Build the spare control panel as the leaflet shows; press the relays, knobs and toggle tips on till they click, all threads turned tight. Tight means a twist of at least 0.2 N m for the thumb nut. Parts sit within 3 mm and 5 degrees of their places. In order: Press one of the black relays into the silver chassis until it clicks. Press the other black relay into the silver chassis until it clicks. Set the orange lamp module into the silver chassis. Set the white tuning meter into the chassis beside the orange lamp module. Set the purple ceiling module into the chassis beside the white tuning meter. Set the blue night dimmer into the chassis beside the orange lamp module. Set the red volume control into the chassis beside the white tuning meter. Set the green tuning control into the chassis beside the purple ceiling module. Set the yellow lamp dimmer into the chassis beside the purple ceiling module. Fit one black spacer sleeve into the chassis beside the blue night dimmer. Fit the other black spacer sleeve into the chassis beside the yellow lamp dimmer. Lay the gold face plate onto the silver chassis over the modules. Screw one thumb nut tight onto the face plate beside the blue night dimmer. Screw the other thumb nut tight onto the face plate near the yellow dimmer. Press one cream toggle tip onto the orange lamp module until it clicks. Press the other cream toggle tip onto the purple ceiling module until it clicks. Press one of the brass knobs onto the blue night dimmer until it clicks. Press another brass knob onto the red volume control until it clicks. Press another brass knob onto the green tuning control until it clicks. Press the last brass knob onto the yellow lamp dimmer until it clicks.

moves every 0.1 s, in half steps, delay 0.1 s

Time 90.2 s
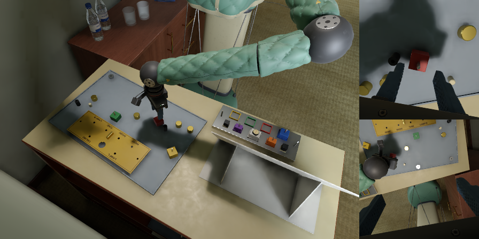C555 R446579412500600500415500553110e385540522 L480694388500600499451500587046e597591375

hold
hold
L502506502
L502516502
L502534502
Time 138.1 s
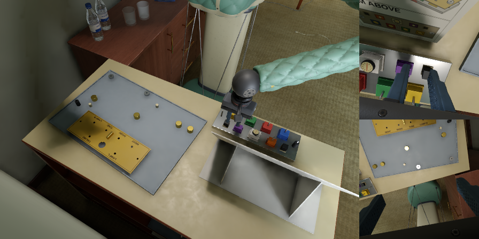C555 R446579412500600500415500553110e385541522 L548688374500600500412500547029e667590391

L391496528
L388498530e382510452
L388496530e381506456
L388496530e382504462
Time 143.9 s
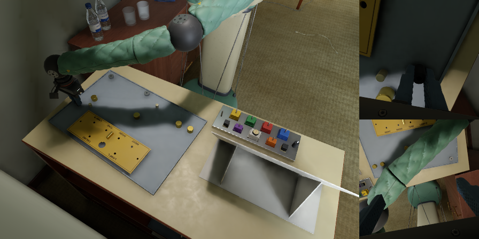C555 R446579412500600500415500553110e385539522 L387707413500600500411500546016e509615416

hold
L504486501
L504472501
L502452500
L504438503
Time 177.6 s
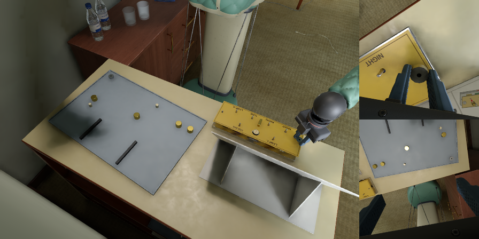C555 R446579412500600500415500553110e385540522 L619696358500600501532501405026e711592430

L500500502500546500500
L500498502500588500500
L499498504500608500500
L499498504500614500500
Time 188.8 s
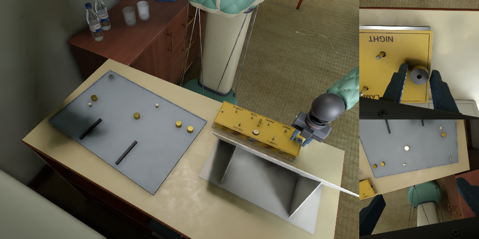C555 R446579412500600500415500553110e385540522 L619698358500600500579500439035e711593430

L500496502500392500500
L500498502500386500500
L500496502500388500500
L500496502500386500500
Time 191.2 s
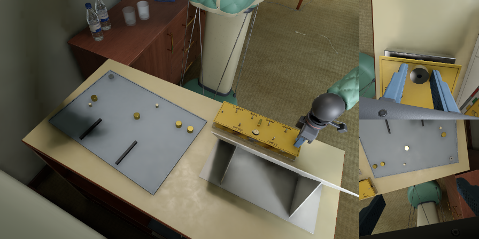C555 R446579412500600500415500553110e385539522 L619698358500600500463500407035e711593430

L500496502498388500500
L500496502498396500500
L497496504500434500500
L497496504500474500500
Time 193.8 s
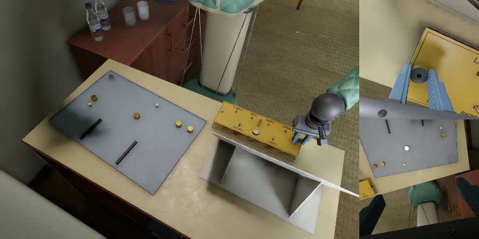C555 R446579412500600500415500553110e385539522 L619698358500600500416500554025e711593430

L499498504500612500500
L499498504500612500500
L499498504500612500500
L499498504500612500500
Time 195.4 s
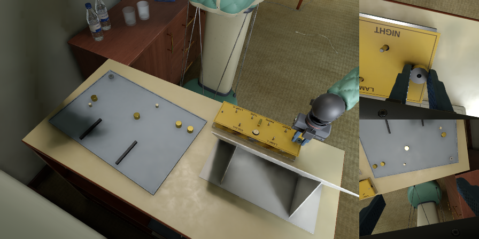C555 R446579412500600500415500553110e385539522 L618698358500600500579501438025e711593430

L499498504500504500500
hold
L499498504500500498500
hold
hold
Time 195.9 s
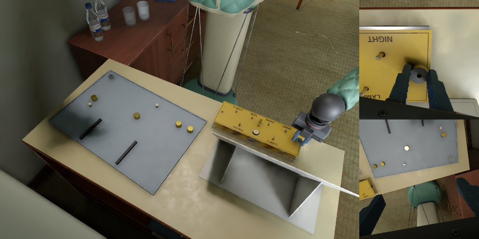C555 R446579412500600500415500553110e385539522 L618698358500600500575500434025e711593430

L499498504500498500510
hold
hold
hold
L500496502500492500500
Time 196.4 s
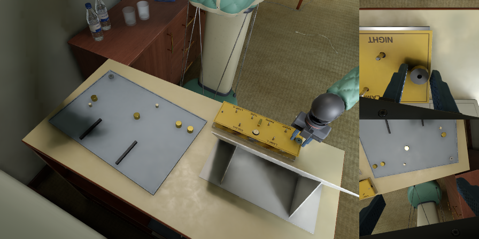C555 R446579412500600500415500553110e385539522 L618698358500600500575500434035e711593430

L500496502500456500500
L500496502500418500500
L500496502500396500500
L500494502500394500500
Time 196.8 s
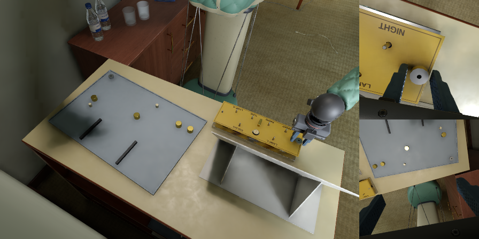C555 R446579412500600500415500553110e385539522 L618698358500600500598500478035e711593430

L500496502500392500500
L500496502500392500500
L500496502500392500500
L499496504500394498500
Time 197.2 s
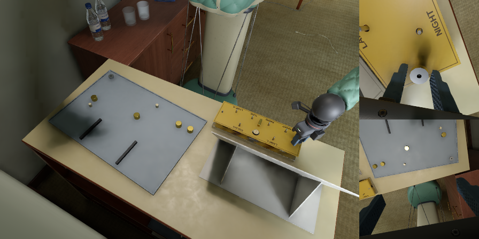C555 R446579412500600500415500553110e385539522 L619698358499600500584500554035e711593430

L499496504500392498500
L500496502500394500500
L500496502500392500500
L499496504500394500500
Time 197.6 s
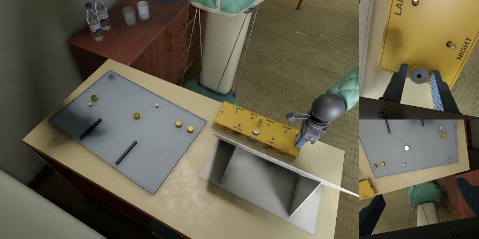C555 R446579412500600500415500553110e385539522 L619698358500600500522500598035e711593430

L499496504500392500500
L500496502498390500500
L500496502500392500500
L499496504500394500500
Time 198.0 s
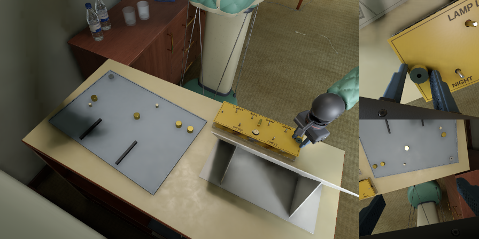C555 R446579412500600500415500553110e385539522 L619698358500600500454500589035e711593430

L499498504500394500500
L500498502500392500500
L500496502500392500500
L499496504500394500500
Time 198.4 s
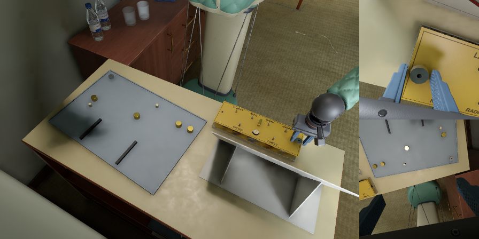C555 R446579412500600500415500553110e385539522 L619698358500600500405500531035e711594430

L499496504500392500500
L500496502500390500500
L500496502500392500500
L498496502500400500500
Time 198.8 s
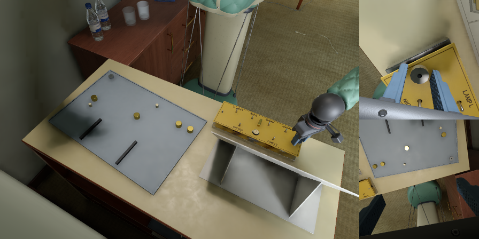C555 R446579412500600500415500553110e385539522 L619698358500600500415500447035e711594430

L498496502500434500500
hold
L499496504498496500500
L499496504498500500465
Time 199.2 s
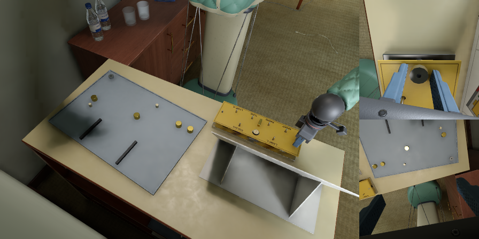C555 R446579412500600500415500553110e385539522 L618698358500600500435500424035e711594430

hold
hold
hold
L502496502500508500500
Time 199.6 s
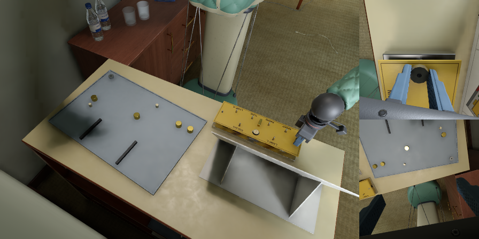C555 R446579412500600500415500553110e385539522 L618698358500600500434500424025e711594430

L502498502500546500500e492504487
L502498502500586500500
L502498502500606500500
L500498502500610500500
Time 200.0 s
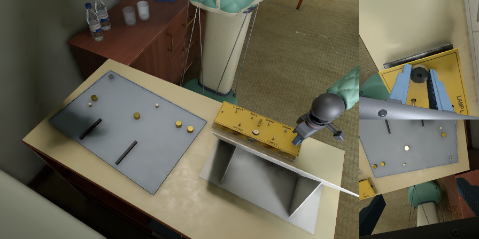C555 R446579412500600500415500553110e385539522 L618698358500600500410500457025e711593430

L500498502500612500500
L500498502500612500500
L500498502500610500500
L500498502500604500500
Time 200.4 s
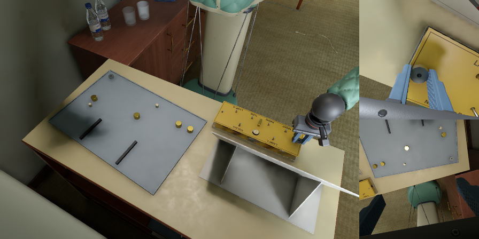C555 R447579412500600500415500553110e385539522 L619698358500600500406500535025e711593430

L500498502498566500500
hold
hold
L500498502500500500500
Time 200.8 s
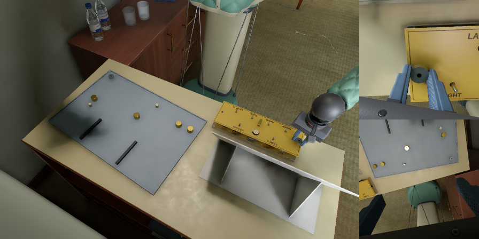C555 R446579412500600500415500553110e385539522 L619698358500600500427500569025e711593430

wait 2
L500498502500544500500
L500498502500588500500
L500498502500610500500
L500498502500610500500
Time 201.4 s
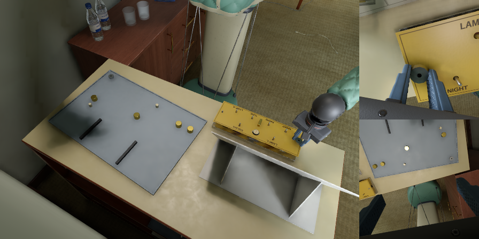C555 R446579412500600500415500553110e385539522 L619698358500600500451500587025e711593430

L498498502500612500500
L497498504500612500500
L497498504500612500500
L499498504500610500500
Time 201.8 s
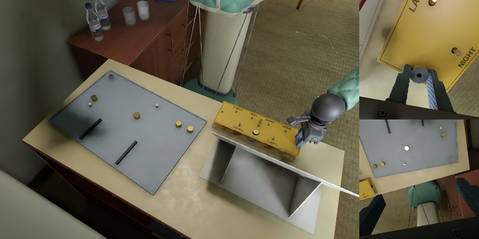C555 R446579412500600500415500553110e385539522 L619698358500600500530500595025e711593430

L499498504500610500500
L499498504500610500500
L499498504500610500500
L499498504500612500500
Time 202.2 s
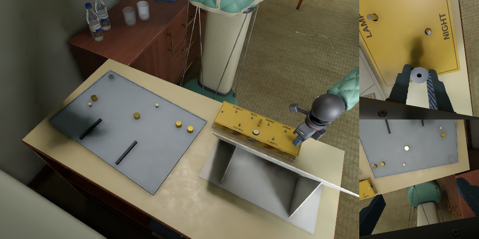C555 R446579412500600500415500553110e384539522 L619698358500600500593500536025e711594430

L499498504500610500500
L499498504500610500500
L499498504500610500500
L499498504500606500500
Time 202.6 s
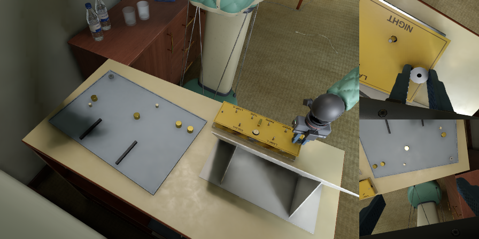C555 R446579412500600500415500553110e384539522 L618698358500600500591500458025e711594430

L499498504500576500500
L499498504500530500500
hold
hold
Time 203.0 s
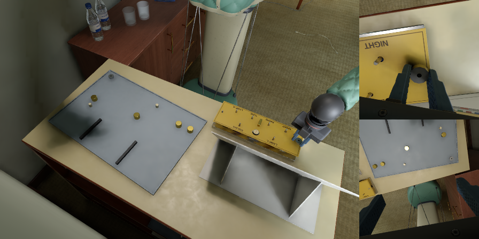C555 R446579412500600500415500553110e384539522 L618698358500600500565500424025e711594430

L501498504500500500510
hold
hold
hold
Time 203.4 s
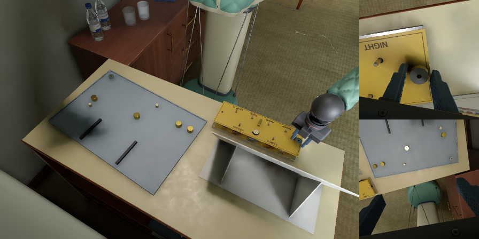C555 R446579412500600500415500553110e384539522 L619699358500600500564500423035e711594430

L498494502500492500500
L500496502500456500500
L500496502500416500500
L502496502498398500500
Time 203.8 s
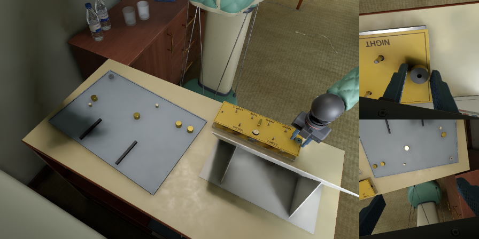C555 R446579412500600500415500553110e384539522 L619698358500600500574500433035e711594430

L500496502498394500500
L499496504500392500500
L499496504500392500500
L502496502500390500500
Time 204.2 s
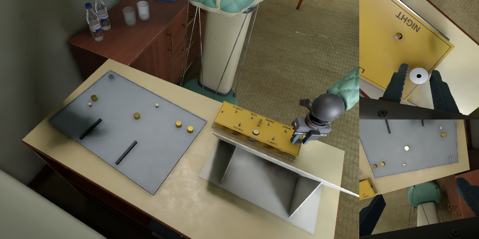C555 R446579412500600500415500553110e384539522 L619698358500600500600500502035e711594430

L500498502500392500500
L499498504500390500500e492506487
L499496504500394500500
L500494502500392500500
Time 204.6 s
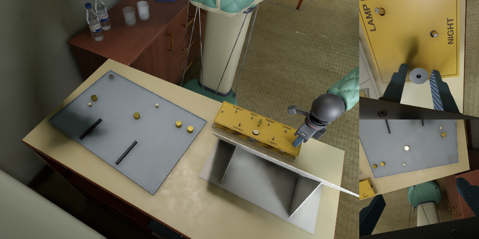C555 R446579412500600500415500553110e384538522 L619699358500600500561500579035e711593430

L499498504500394500500
L500496502500392500500
L500496502500390500500
L499496504500392500500
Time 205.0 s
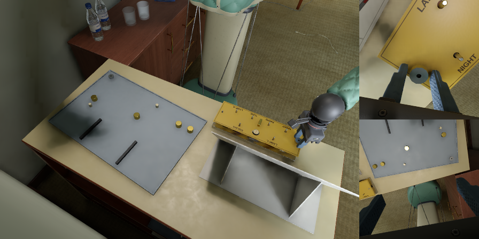C555 R446579412500600500415500553110e384539522 L619698358500600500487500599035e711593430

L499496504500394500500
L500496502500394500500
L500496502500392500500
L499496504500394500500
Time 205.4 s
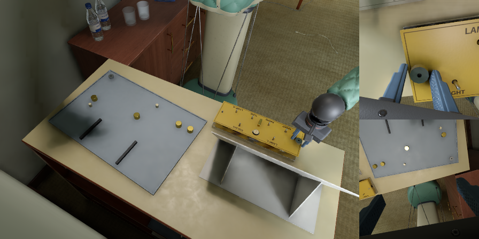C555 R446579412500600500415500553110e384539522 L619698358500600500427500569035e711593430

L499496504500394500500
L500496502500394500500
L500496502500394500500
L499498504500392500500
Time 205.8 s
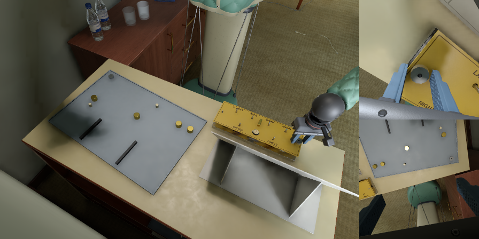C555 R446579412500600500415500553110e384539522 L619698358500600500401500487035e711593430

L499498504500400500500
L498496502500434500500
hold
L500496502
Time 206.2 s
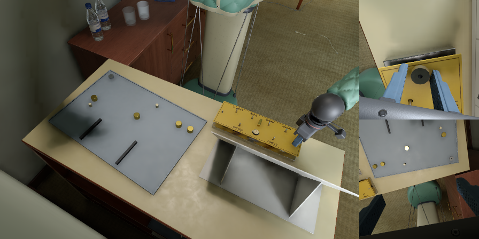C555 R446579412500600500415500553110e384539522 L619699358500600500424500435035e711594430

L499496504498500500465
L499496504
L500496502500500500500
hold
